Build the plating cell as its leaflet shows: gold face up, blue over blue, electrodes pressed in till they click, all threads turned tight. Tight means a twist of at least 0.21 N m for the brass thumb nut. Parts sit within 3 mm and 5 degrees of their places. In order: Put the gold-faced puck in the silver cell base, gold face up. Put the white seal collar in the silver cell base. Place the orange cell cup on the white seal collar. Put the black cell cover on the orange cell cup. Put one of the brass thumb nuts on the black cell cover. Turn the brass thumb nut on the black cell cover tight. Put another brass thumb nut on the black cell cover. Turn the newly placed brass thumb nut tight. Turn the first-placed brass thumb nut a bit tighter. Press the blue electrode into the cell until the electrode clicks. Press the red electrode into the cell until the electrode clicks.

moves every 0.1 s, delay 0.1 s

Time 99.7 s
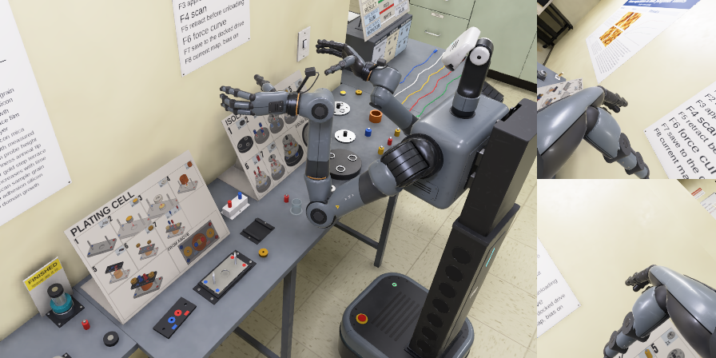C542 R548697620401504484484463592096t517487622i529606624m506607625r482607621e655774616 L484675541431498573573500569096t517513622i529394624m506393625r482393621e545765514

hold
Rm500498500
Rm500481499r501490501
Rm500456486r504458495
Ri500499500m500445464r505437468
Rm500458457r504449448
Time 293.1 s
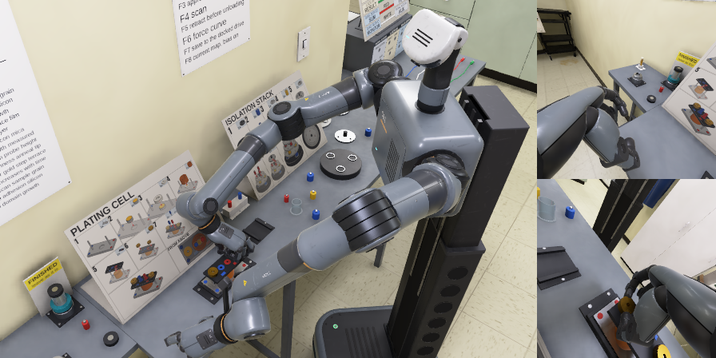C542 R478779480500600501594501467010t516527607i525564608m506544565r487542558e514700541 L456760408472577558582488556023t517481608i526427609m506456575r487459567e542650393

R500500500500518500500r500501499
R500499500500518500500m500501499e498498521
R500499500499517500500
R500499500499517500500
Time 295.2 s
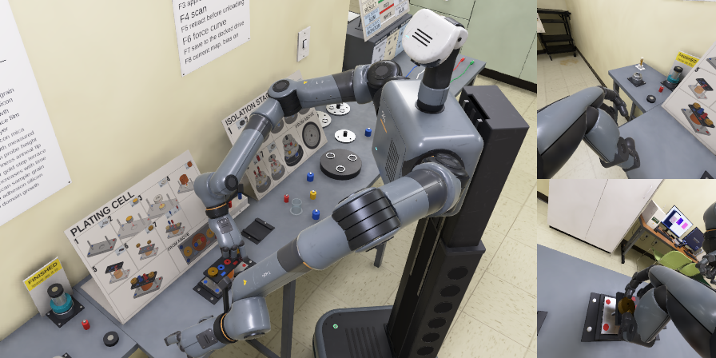C542 R478779481500600500543500410010t514528607i525563609m506545564r486543557e515699566 L456760408472577558582488556023t517481608i526427609m506456575r487459567e542650393

Rt507519492
hold
hold
R500500499500504500500
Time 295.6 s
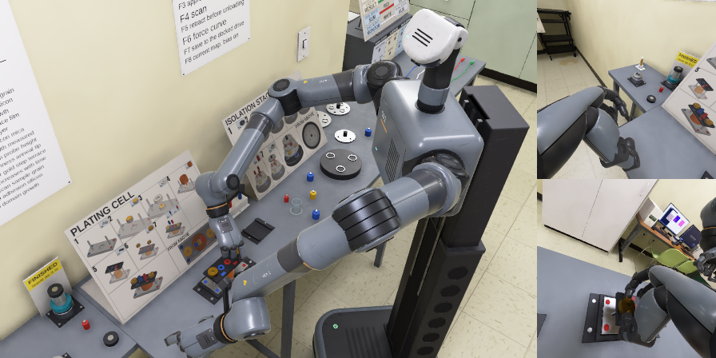C542 R478779481500600500542500409010t514528607i525563609m506545564r486543557e515699566 L456760408472577558582488556023t517481608i526427609m506456575r487459567e542650393

R500500500500509500500
R500500500500513500500
R499500500501516500500e501492511
R499500500500514500500t508519491
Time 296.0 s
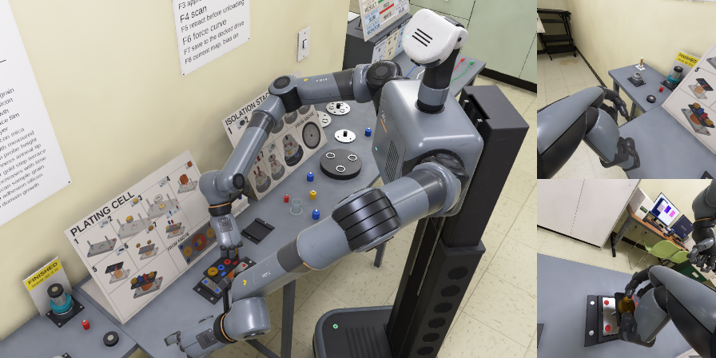C542 R478779481500600501525501403010t515528607i525563609m506545564r486543557e516697570 L456760408472577558582488556023t517481608i526427609m506456575r487459567e542650393

R500500500500511500500
R500500500500506500500
hold
hold
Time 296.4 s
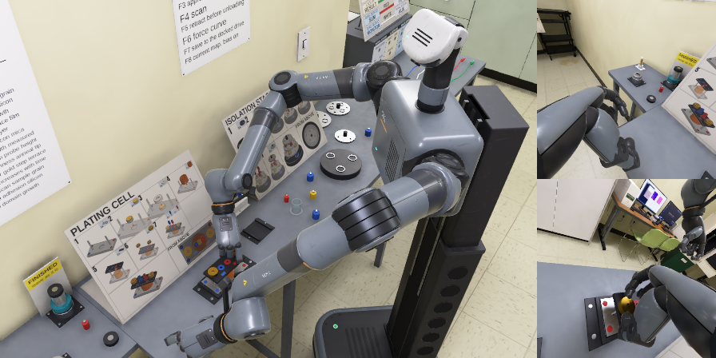C542 R478779481500600500516500401010t515528607i525563609m506545564r486543557e516696572 L456760408472577558582488556023t517481608i526427609m506456575r487459567e542650393

R500500500500504500500
R500500500500509500500
R499500500500514500500
R499500500500516500500e500489507
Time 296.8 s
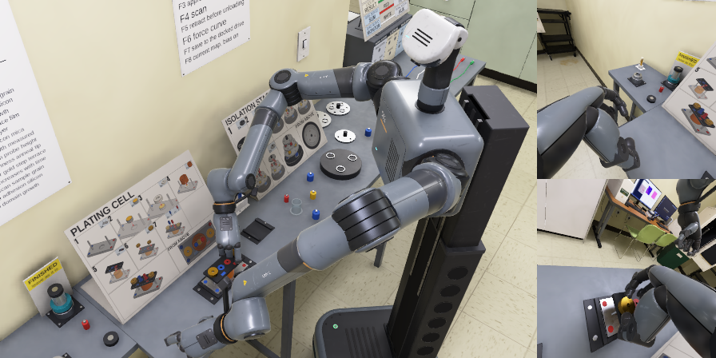C542 R478779481501600500504500400010t515528607i525563609m506545564r486543557e516695574 L456760408472577558582488556023t517481608i526427609m506456575r487459567e542650393

R500500501500514500500
R500500500500511500500
hold
hold
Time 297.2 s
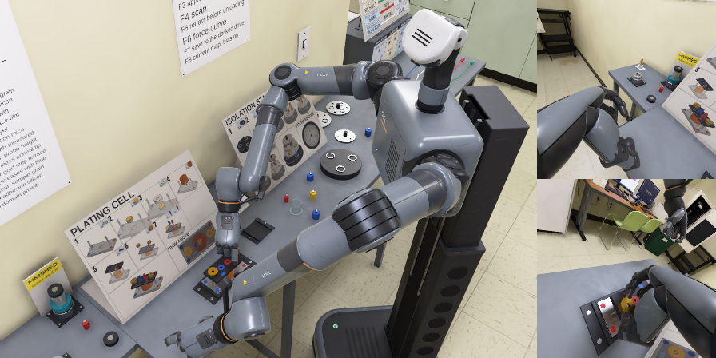C542 R478779481501600500488500401010t515528607i525563609m506545564r486543557e516692576 L456760408472577558582488556023t517481608i526427609m506456575r487459567e542650393

hold
R500500500500501500500t504510496i499490496
Rt500500501i500499500
Rt500499500i500501500
Rt501498500
